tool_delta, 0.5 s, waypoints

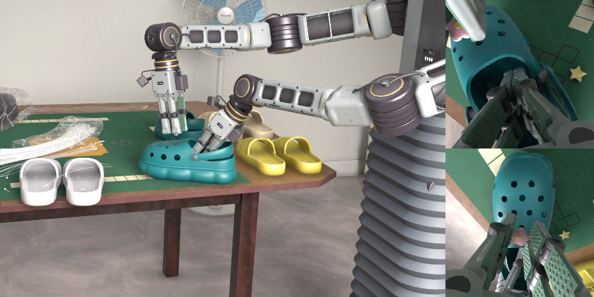R -101 449 1756, 17 98 -10, 46 1 89, 22. L -29 520 1754, -54 81 24, 41 0 91, 0. Camera 585, 2 28 96, 100 -6 0

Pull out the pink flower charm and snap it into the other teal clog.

R496502483500500500478 L482495521501498499500
